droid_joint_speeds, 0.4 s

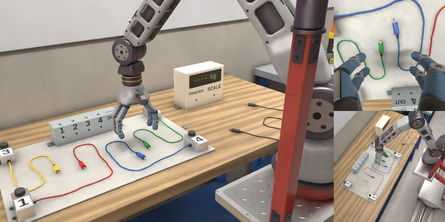R joints -29 29 112 0 40 -56, 714 247 952, -1 0 -100, 9 100 0, 95, tips 18 -57 147, 18 54 147, -18 54 147, -18 -54 147. Torso joints 434. Camera -97 641 1398, 78 -49 -40, -54 -84 -3

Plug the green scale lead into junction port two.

[0.08, 0.07, 0.11, 0.00, -0.19, -0.06, 0.45, 0.000, 0.025, -0.001, 0.000, -0.033, -0.026, 0.000, -0.033, -0.026, 0.000, 0.033, -0.026, 0.000]
